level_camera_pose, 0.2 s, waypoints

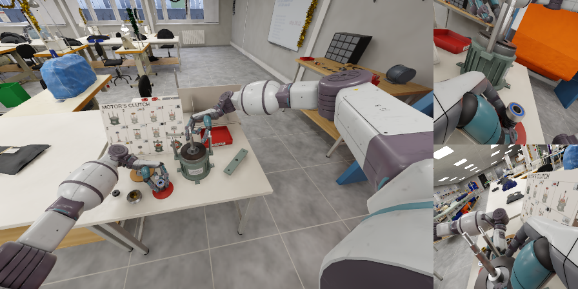R -101 455 535, -22 56 -80, -97 -1 26, 36, tips 21 19 153, 21 96 155, 8 54 93. L -258 612 373, 47 56 -68, -83 1 -56, 10, tips 25 -36 153, 24 -78 155, 9 -56 78. Camera 631, 0 68 73, 100 0 0
R475614384478556420403499526036t500500500i500500500m500500500 L436653343547556432417501444010t500500500i500500500m500500500

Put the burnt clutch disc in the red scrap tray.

R474614383478557421403499526033t500503500i500497500m500500499 L436653343547556432417500443000t500488497i502511497m500500501
